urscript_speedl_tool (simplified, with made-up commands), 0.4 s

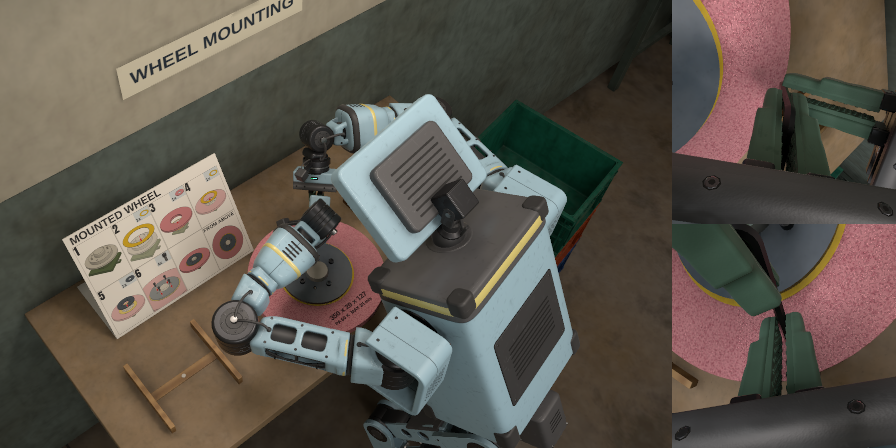R 51 1583 1164, 4 84 -54, -97 16 17, 6. L 49 1559 1132, -3 81 58, 5 -58 81, 5. Base. Camera 1733, 5 81 58, 100 -6 0

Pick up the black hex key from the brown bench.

right: speedl(in_tool([0.000, 0.000, 0.000, 0.00, 0.00, 0.00]), a=5)
right: rq_move(200)
left: speedl(in_tool([0.000, 0.000, 0.000, 0.00, 0.00, 0.00]), a=5)
left: rq_move(255)
set_base([0.000, 0.000, 0.000])
